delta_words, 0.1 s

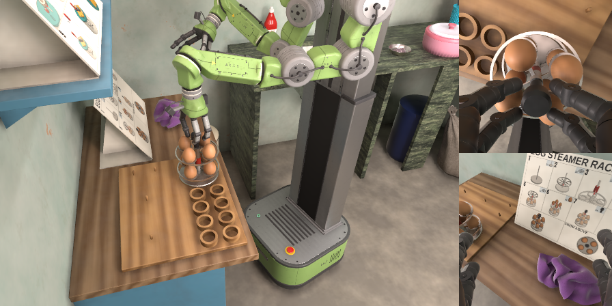R -164 591 1318, -57 55 -61, -73 0 69, 126, tips 18 -74 147, 18 74 147, -18 74 147, -18 -74 147. L -115 697 940, 0 100 0, -56 0 83, 27, tips 18 22 147, 18 -21 147, -18 -22 147, -18 21 147. Base. Camera 884, -1 63 77, 100 1 0

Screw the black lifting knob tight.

R right 0 tipaway 0 L right 0 close 9t500498499i500503499m500503499r500497499
